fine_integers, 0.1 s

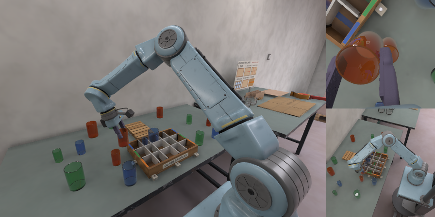R 539 151 149, -22 -27 -94, -79 62 0, 45. Base. Camera -4 315 476, 76 -54 -35, -58 -82 1
53862,15073,14916,12317,-25321,2136,4476,0,0,0

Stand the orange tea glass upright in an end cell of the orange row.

49262,12418,14816,12542,-25222,2176,3538,-3,4,1
